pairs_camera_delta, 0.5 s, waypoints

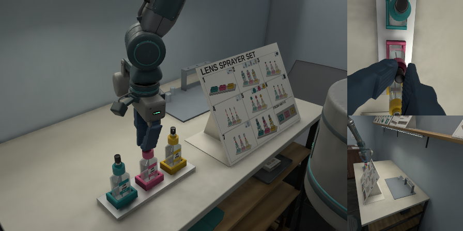R -72 64 707, -6 81 58, -50 -53 68, 13. Base. Camera 532, -1 -88 -48

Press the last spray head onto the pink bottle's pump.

position x=+0 y=+0 z=+0 grip=+15 | base forward=+1 left=+0 turn_left=+0.0
